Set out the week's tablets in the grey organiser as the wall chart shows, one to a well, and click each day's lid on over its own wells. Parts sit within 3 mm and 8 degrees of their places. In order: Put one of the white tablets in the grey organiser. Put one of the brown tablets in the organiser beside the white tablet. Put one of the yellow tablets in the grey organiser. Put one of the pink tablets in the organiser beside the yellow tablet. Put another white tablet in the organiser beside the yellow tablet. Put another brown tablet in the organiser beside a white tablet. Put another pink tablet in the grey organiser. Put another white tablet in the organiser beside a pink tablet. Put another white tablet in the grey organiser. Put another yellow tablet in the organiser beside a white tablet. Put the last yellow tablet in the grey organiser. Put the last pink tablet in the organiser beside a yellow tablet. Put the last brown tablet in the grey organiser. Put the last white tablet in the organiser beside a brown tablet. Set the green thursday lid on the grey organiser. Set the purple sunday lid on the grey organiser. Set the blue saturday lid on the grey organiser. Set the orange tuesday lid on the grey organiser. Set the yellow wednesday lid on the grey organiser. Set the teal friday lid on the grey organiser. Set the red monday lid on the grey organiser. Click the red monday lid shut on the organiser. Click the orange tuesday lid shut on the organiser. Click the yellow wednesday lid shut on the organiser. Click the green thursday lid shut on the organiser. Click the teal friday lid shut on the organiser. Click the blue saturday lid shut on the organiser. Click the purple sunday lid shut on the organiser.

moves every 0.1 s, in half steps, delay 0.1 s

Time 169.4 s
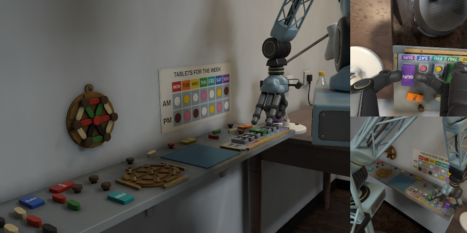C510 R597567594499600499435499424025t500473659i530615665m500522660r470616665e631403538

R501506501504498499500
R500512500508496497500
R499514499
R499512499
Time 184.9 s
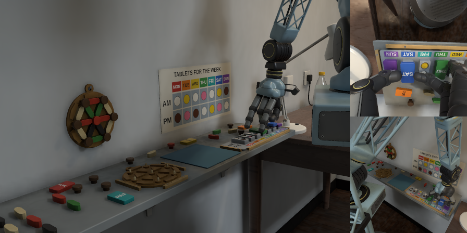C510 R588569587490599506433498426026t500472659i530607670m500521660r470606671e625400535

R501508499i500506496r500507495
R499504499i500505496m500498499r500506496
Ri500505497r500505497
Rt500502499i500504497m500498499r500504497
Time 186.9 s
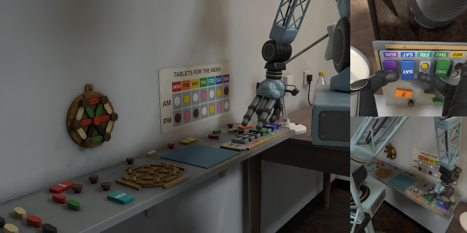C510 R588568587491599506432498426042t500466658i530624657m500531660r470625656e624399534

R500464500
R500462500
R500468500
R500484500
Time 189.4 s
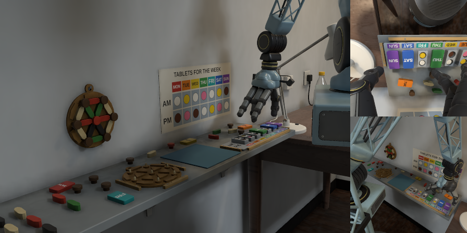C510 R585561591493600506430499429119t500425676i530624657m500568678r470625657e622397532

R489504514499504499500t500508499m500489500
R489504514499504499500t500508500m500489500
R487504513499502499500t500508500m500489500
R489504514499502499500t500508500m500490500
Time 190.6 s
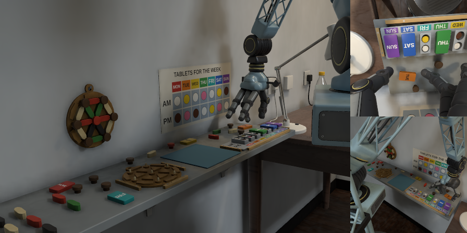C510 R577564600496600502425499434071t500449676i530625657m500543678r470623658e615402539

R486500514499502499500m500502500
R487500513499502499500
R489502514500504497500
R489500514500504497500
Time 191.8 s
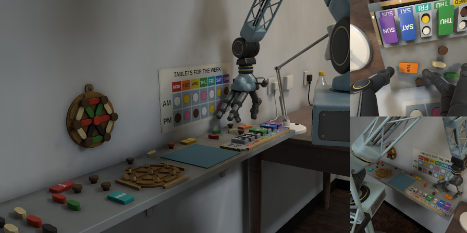C510 R570566608500600500422500438071t500451676i530625656m500545678r470625657e608408545

hold
hold
R500522497
R501542496
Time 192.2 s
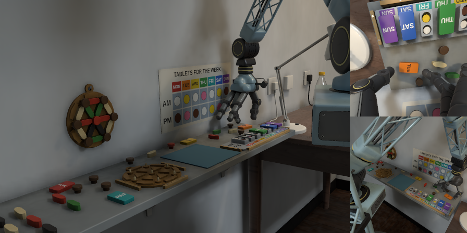C510 R570566608500600500422500438071t500451676i530625656m500545678r470625657e608408546

R501540496
R500522497
hold
Rt500501500
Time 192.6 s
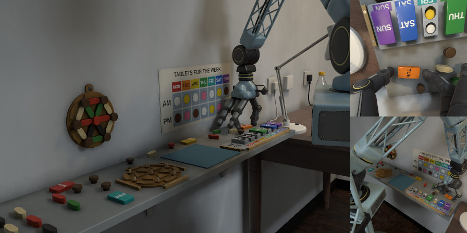C510 R571573607500600500422500438071t500451676i530625656m500545678r470625657e607411548

R500504500
hold
Rt500502500m500498501
Rt500505500m500495500
hold
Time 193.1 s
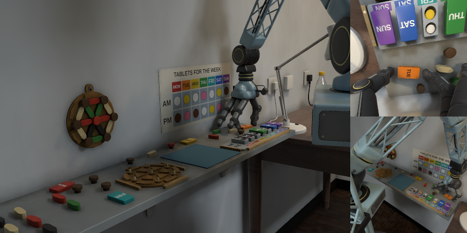C510 R571573607500600500422500438070t500452676i530625656m500545678r470625657e607411548

Rt500505500m500495500
Rt500505500m500495500
Rt500505500m500495500
Rt500505500m500495500
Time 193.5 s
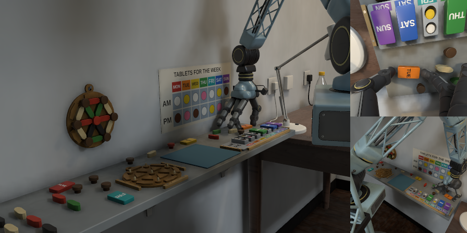C510 R571573607500600500422500438062t500455676i530625656m500540678r470625657e607411548

Rt500505500m500495500
Rt500505500m500495500
Rt500506500m500495500
Rm500495500
Rt500503499i500498502m500497499r500498501
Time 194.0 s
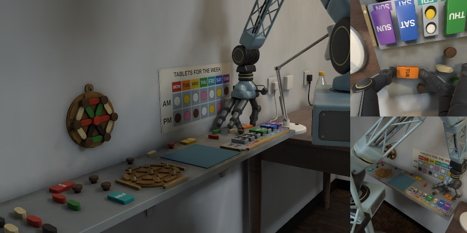C510 R571573607500600500422500438055t500458676i530625656m500536678r470625657e607411548

R500504497t500502499i500496503r500495504
R500498497i500496503r500494505
R500488494i500496503
R497474483500510500500i500495504r500496504
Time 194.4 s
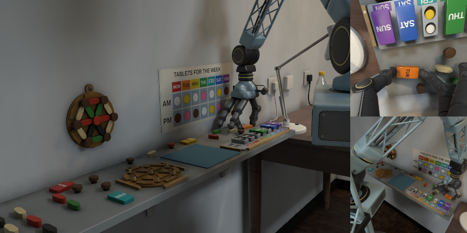C510 R570572607500600500422500438055t500458676i530621660m500536678r470620661e607411548

R494462466500524500500
R487452442500544500500
R486450424499558499500i500498502m500497500r500501499
R482466414499562499500
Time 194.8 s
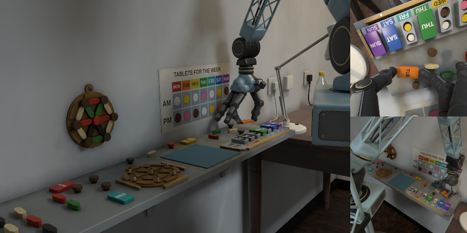C510 R568563596500600500407500463055t500458676i530617664m500536678r470617663e603400536

R482488411500564500500
R483500412500564500500
R483500412499564499500
R483498412499562499500i500501499
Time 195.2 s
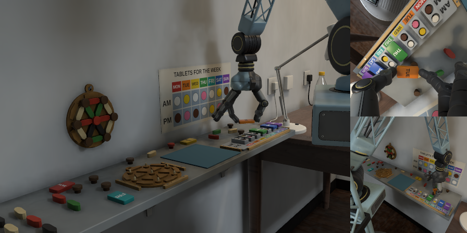C510 R565561577500600501401500510055t500458676i530616665m500536678r470616664e593393524

R483500412499562499500
R483500415500562500500
R485504419497558500500i500499500
R489512438497546500500
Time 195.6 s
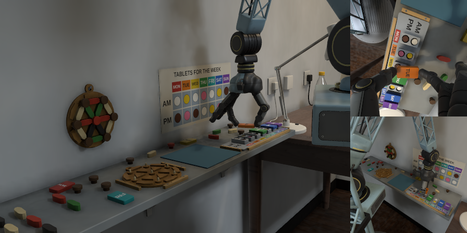C510 R561561561500600501412499548055t500458676i530616664m500536678r470616664e587389516

R493518459499530499500
R496514479500514500500
hold
hold
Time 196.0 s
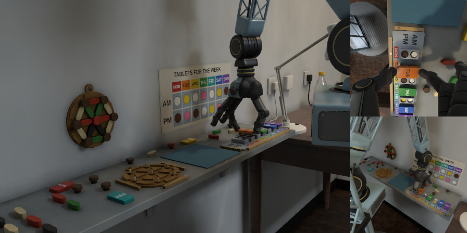C510 R560564553500600500423499564055t500458676i530615664m500536678r470616664e582389512

hold
R496506501
R494512500500502500500
R494514500
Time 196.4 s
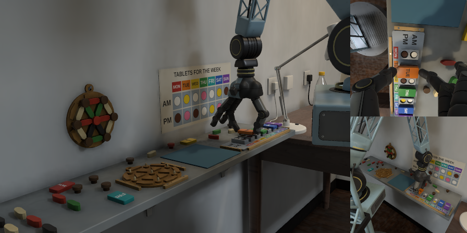C510 R560565553500600500423499564055t500458676i530615664m500536678r470616664e582389513

R497512500
R500510500
R500510500
R500508500
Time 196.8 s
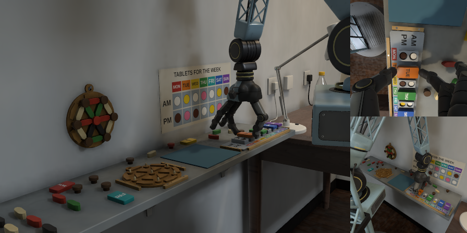C510 R559568553500600500424500565055t500458676i530615664m500536678r470616664e580391515

hold
hold
hold
Rt500501500m500499500r500502499
Rt500501500m500500501r500501500
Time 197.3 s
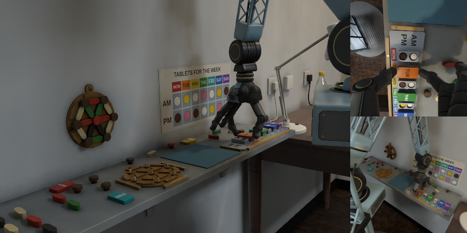C510 R559568553500600500424499565055t500458676i530615664m500536678r470616664e579392516

Rt500499500m500501500
hold
Rt500498500m500501499r500499501
Rt500498500m500502500
Rt500495500m500505500r500501499
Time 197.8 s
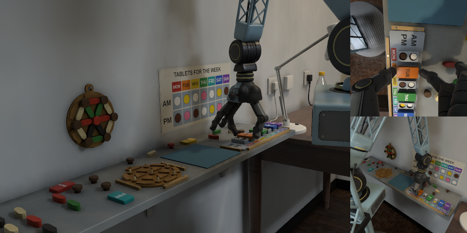C510 R559568553500600500424499565058t500456676i530615664m500537678r470616665e579392516

Rt500494500i500505497m500508500r500505496
Rt500496500i500507495r500507494
Rt500499500i500506495r500506495
Ri500504496r500504496
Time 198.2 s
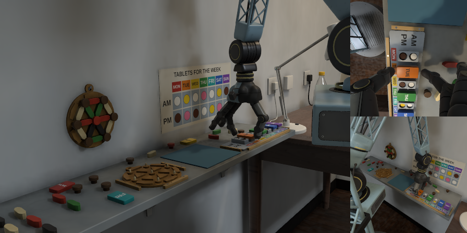C510 R559568553500600500424499565069t500452676i530621660m500544678r470621661e579392516

Ri500503497
R500494500r500503497
R500484500r500505496
R500474500r500503497
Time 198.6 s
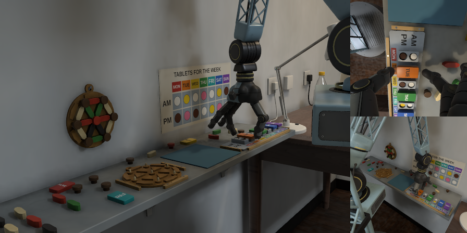C510 R559568553500600500424500565070t500452676i530624657m500545678r470621660e580391515

R500466500i500501500r500503497
R493470499501494499500
R479480499504480499500
R459492496507462499500
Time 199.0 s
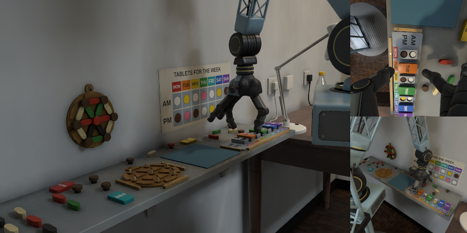C510 R558561553500600501422499562070t500452676i530625657m500545678r470624657e581387509

R439498493511444497500
R428500490514434500500
R424500488516430501500
R426500491516428504500
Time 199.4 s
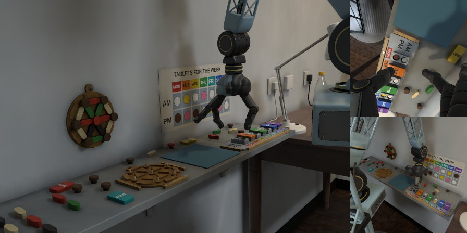C510 R545561552498600510403496525070t500452676i530625657m500545678r470625657e575388505

R426500491514428506500
R426500491513430507500
R426500491511430511500
R426500491510430513500
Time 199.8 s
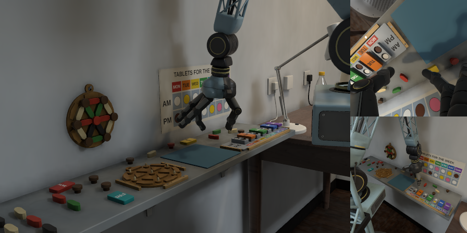C510 R529561550488598516404493472070t500452676i530625657m500545678r470625657e574389506

R429500494508430514500
R432502494506434514500
R438502497504440513500e539524571
R445502498501446513500e541528569
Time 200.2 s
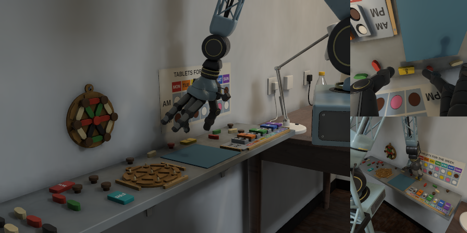C510 R513561548472595512431489428070t500452676i530625657m500545678r470625657e580392518

R455502497500458511500e541530567
R465504498501466510500e541530564
R482504501500482506500e527520541
hold
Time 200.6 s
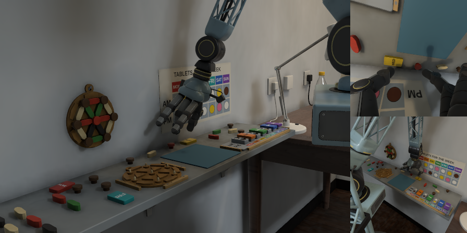C510 R504561548464593504455487412070t500452676i530625657m500545678r470625657e586398528

R500500497
hold
R501504499
R501524499
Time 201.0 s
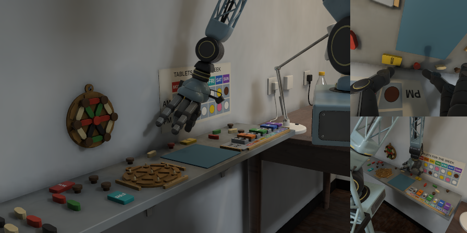C510 R504562548464593504455486412070t500452676i530625657m500545678r470625657e586398529

R503542497
R501538499
R503522497
R507506493
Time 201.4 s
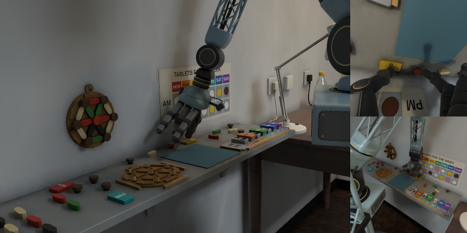C510 R505568547464593504455486412070t500452676i530625657m500545678r470625657e580401531

R513506487
R517506483
R517504483
R510500490
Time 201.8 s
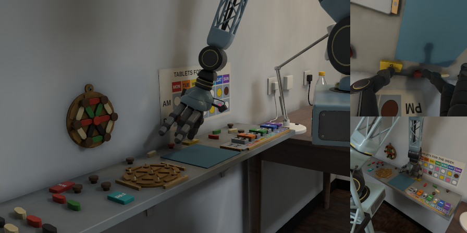C510 R507568545464593505455487411069t500453676i530625657m500545678r470625657e580399528

R506492497
R503482500t500499501
R500476500
R501484504500502497500
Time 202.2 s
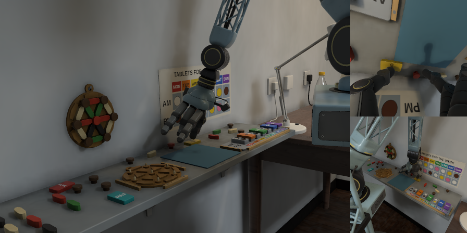C510 R508566544464593504455486412070t500452676i530625657m500545678r470625657e584398528

R506494509500506492500t500501500
R507498516499512484500
R508498520497518480500
R511498523497518477500
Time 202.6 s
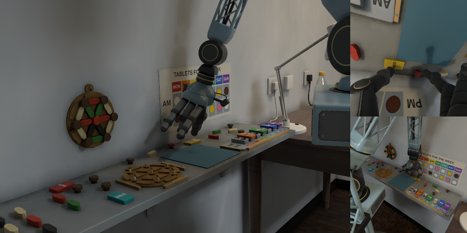C510 R509565546470595505451489414070t500452676i530625657m500545678r470625657e581397525

R513498524497518477500
R514498523497518477500
R513500521497518480500
R508504517497514483500
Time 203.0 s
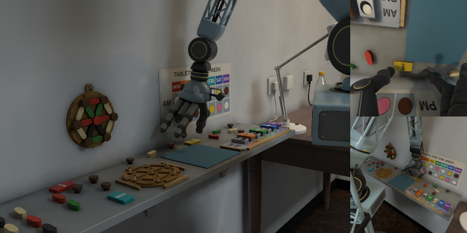C510 R513564551487599505437496423070t500452676i530625657m500545678r470625657e573397521

R506508511497508489500
R503508506499504493500
hold
hold
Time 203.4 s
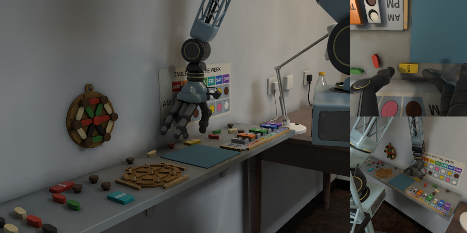C510 R514566553495600504432500427070t500452676i530625657m500545678r470625657e570398521

hold
R497502500501514501500
R497504500501528501500
R496504499500534500500
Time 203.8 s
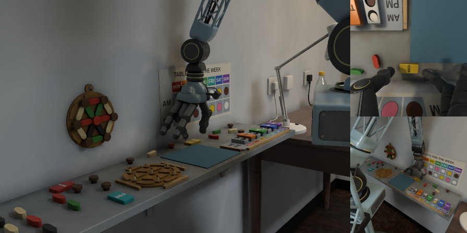C510 R514566553495600505429500429070t500452676i530625657m500545678r470625657e569398520

R497504500500536500500
R497504500500536500500
R491504508501538499500
R487504516501546499500
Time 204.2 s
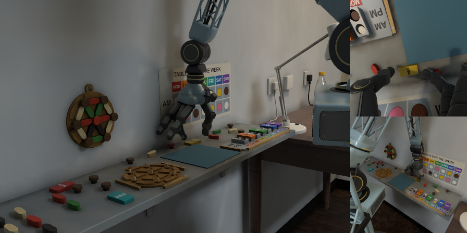C510 R515567551495600506415499447070t500452676i530625657m500545678r470626656e565398517

R483504523501554499500r500498502
R480504531500564497500r500497503
R477504537499572496500r500496503
R474504542497582494500r500496504
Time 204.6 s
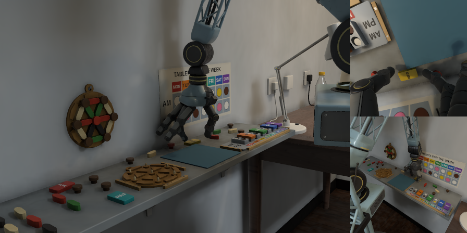C510 R516568547494600507411498455070t500452676i530625657m500545678r470627655e563397514

R471504551497590494500r500495505
R496504510499496499500r500495505 B500500500
Rr500498502
Rr500501499
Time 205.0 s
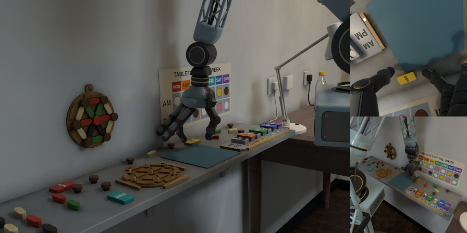C510 R515568547490599509415496448070t500452676i530625657m500545678r470622660e565396514

Rr500502498
R497498494r500502498
R500500500499506499500
R499498504500492497500
